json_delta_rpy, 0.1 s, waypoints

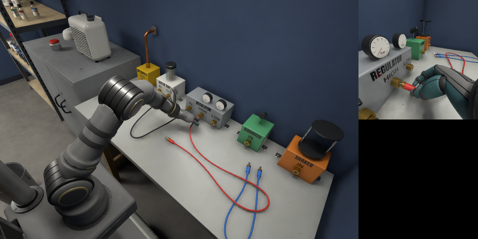R 593 -15 43, 65 0 -76, 0 -100 0, 7, tips 13 32 105, 19 51 105, 4 51 104. Base. Camera 58 -369 651, 56 46 -69, 66 -75 3

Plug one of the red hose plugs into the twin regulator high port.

{"arm": {"position": {"x": 8.2, "y": 0.8, "z": 3.5}, "rotation": {"roll": -0.2, "pitch": 0.4, "yaw": 0.2}, "grip": 0.00, "thumb": {"thumb_x": 1.3, "thumb_y": 15.7, "thumb_z": -5.4}, "index": {"index_x": -0.7, "index_y": -7.1, "index_z": -2.8}, "middle": {"middle_x": 0.3, "middle_y": -6.1, "middle_z": -2.5}}, "base": {"forward": 0.4, "left": 0.0, "turn_left": 0.0}}
